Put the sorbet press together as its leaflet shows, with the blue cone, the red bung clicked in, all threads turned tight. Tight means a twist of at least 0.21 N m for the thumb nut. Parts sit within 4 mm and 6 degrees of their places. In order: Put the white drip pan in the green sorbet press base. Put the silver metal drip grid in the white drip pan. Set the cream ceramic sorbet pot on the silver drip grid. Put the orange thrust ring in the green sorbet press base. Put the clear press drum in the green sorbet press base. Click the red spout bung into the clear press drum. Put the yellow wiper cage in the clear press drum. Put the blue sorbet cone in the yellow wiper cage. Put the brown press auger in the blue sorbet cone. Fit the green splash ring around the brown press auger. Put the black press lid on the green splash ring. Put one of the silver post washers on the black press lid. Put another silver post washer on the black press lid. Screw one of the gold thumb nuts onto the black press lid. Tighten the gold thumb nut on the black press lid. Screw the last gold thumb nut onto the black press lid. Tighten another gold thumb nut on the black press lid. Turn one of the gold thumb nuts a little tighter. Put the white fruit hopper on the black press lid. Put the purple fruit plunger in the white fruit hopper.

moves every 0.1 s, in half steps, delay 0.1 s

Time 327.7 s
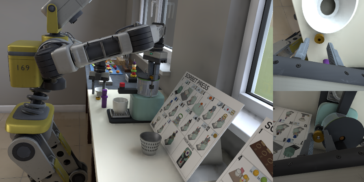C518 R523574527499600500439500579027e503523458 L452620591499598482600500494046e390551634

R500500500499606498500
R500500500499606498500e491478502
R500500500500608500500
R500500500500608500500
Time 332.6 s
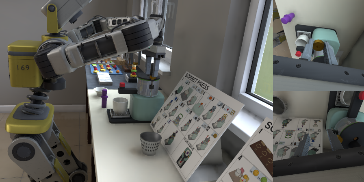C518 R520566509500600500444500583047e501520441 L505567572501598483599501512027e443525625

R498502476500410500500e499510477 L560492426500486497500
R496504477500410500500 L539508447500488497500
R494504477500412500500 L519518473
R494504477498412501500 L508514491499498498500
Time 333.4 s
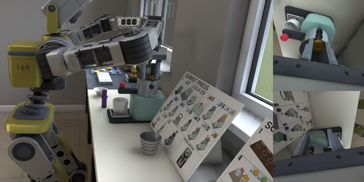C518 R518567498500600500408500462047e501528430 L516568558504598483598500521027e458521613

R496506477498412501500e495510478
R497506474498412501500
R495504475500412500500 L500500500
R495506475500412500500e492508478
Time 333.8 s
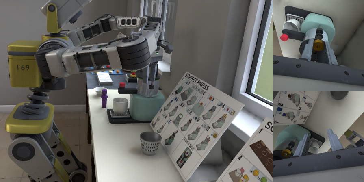C518 R517569493500600500452500412047e500531426 L516568558504598483598500521027e458521613

R495506475500412500500e487494475
R495506475500412500500e488498476
R496506477498416501500e492506481
R497504481498432501500e494510484
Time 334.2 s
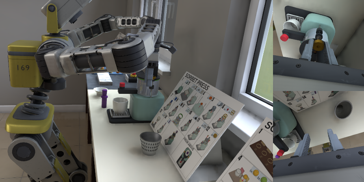C518 R516570487500600500518500402047e498531420 L516568558504598483598500521027e458521613

R497502487500454500500
R498502494500476500500
hold
hold
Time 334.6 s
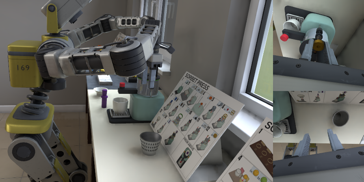C518 R515571485500600500546500411047e497533418 L516568558504598483598500521027e458521613

L500506500
L499512498
L499516498
L500518500
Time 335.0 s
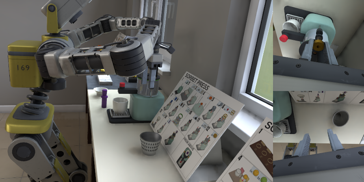C518 R515571485500600500546500411047e497533418 L516569558504598483598500521027e458522613

L500518500
L500514500
L500508500
hold
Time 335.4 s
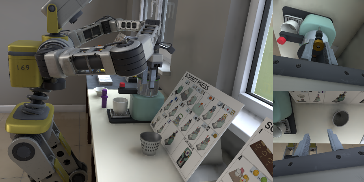C518 R515571485500600500546500411047e497533418 L516573558504598483598500521026e458523613

hold
L499502498500500500514
hold
hold
hold
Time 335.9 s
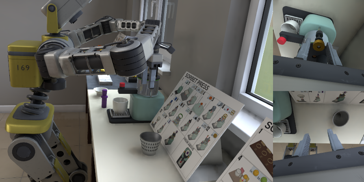C518 R515571485500600500546500411047e497533418 L516573558504598483598500521040e458524613

L500500500504498502500
L500500500514498504500e512482480
L500500500521500506500
L500500500522500505500
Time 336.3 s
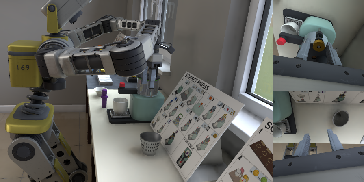C518 R515571485500600500546500411047e497533418 L516573558502599490598500522040e459522611

L501500502518500503500
hold
hold
hold
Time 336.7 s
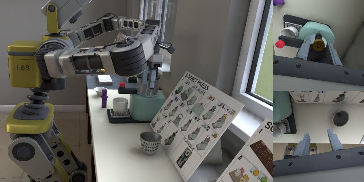C518 R515571485500600500546500411047e497533418 L516573558500600500598500522040e462519606

L500498503
L500498503500500500483
hold
hold
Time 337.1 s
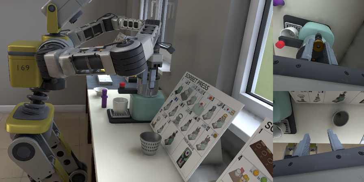C518 R515571485500600500546500411047e497533418 L516573559500600500598500522027e462519607

hold
L500500500500500500495
hold
L500502500
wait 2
L500502500500544500500
L500502500500588500500e503512503
L500502500498602501500
L500502500498604501500
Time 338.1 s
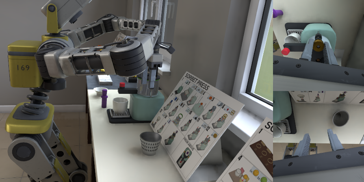C518 R515571485500600500546500411047e497533418 L516573559500600500599500489027e462520607

L500502500500604500500e503510503
L498502501500602500500
L498502501500602500500
L498502501500604500500
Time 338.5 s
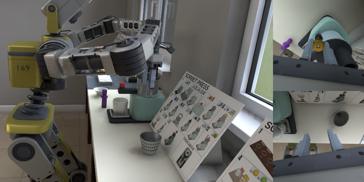C518 R515571485500600500546500411047e497533418 L516573559500600500562499422027e463523608

L498502501500604500500e504512502
L498502501501602502500
L498502501501602502500
L498502501500604500500e501508502
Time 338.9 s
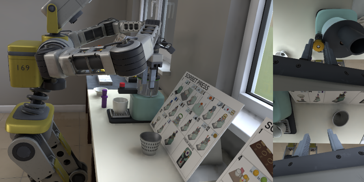C518 R515571485500600500546500411047e497533418 L516573558500600500488500401027e464526608

L497502503500604500500
L497502503501602502500
L497502503501602502500
L500502503500602500500e501506502
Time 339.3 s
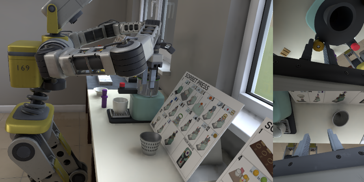C518 R515571485500600500546500411047e497533418 L516573558500600500421500439027e465529608

L500502503500604500500
L500502503500604500500
L500502503501602502500
L500502503500602500500e503504497
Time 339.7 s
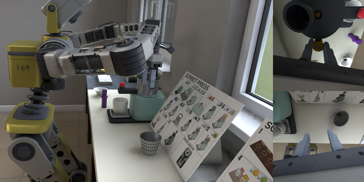C518 R515571485500600500546500411047e497533418 L516573558500600499401500513027e465531609

L500502503500602500500
L500502503500602500500
L500502503500604500500
L500502503500604500500e501506502
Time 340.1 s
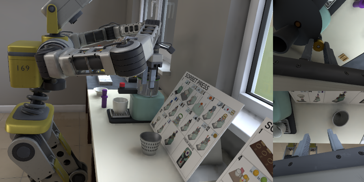C518 R515571485500600500546500411047e497533418 L516573558500600499439500579027e466533609

L501502502500602500500
L501502502500602500500
L501500502500604500500e502504499
L501500502500596500500
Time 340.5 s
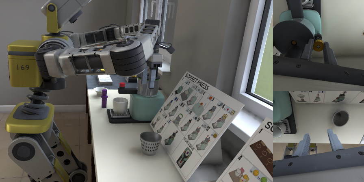C518 R515571485500600500546500411047e497533418 L516573559500600500514500599027e466535608

L501500502500558500500
L501500502500520500500
hold
hold
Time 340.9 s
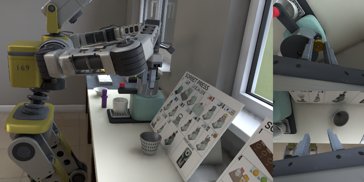C518 R515571485500600500546500411047e497533418 L516573559500600500557500582027e466535608

L500500500500454500510
L500500500500408500509e499490498
L500500500500392500500
L500500500500392500500
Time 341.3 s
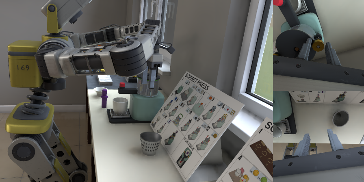C518 R515571485500600500546500411047e497533418 L516573559500600500526500597036e466535608

L500500500500394500500
L500500500500394500500e499486498
L500500500500392500500
L500500500500392500500
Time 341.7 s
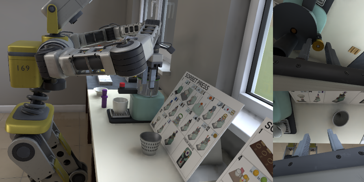C518 R515571485500600500546500411047e497533418 L516573559500600499447500585036e466533609

L500500500500394500500
L500500500501394502500e497488500
L500500500501392502500
L502500499500392500500
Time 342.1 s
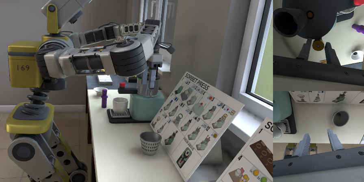C518 R515571485500600500546500411047e497533418 L516573559500600499402500519036e465531609

L500500500500394500500e497490500
L500500500500394500500
L500500500500392500500
L500500500501392502500e496486498
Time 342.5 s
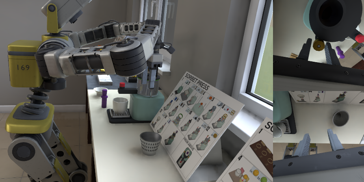C518 R515571485500600500546500411047e497533418 L516573559500600499420500441036e465529609

L500500500501394502500
L499498498500394500500
L500500500502392499500e494486500
L500500500500392500500
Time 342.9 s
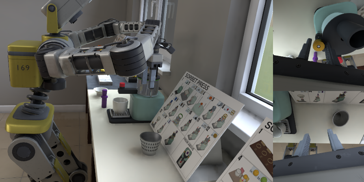C518 R515571485500600500546500411047e497533418 L516573559500600500489500401036e464527608

L500500500500394500500
L501500502500394500500e496486498
L500500500500394500500
L500500500500392500500
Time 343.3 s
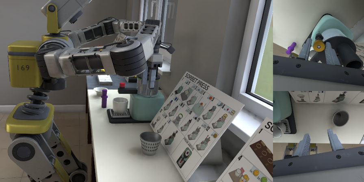C518 R515571485500600500546500411047e497533418 L516573559500600500565500424036e463524608

L500500500500392500500e495482497
L500500500500394500500
L500498500500394500500
L500500500500400500500
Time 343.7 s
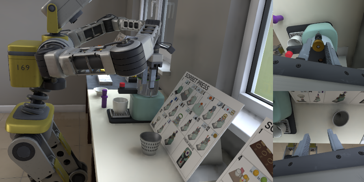C518 R515571485500600500546500411047e497533418 L516573559500600499600500496036e462520607

L500500500500438500500e496486495
hold
L500500500502498499500
L500500500
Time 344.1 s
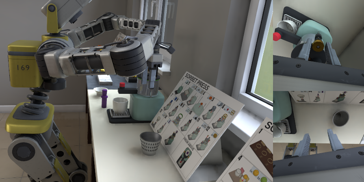C518 R515571485500600500546500411047e497533418 L516573559500600499590501543036e462518606

L500500500500500500500
L500500500500508500488
L500500500500546500500
L500500500498586501493
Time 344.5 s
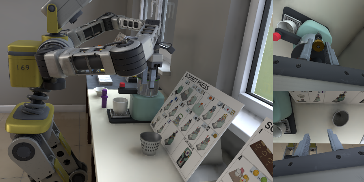C518 R515571485500600500546500411047e497533418 L516573559500600500591500542031e462518606

L500500500498604501500
L500500500500606500500e503512503
L500500500500608500500
L500500500500608500500
